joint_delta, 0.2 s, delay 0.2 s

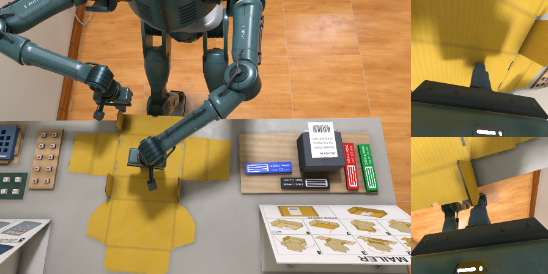R joints 99 48 -113 127 -94 74 -102, 346 -169 30, -1 0 -100, 1 -100 0, 0. L joints 89 4 -107 61 111 -59 52, 538 -69 16, 0 -34 -94, 2 -94 34, 0. Torso joints 322. Base. Camera 749 196 985, -31 -7 -95, -8 100 -4

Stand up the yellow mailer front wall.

R497495503478507498481500 L482492497485493510494501 B500500500
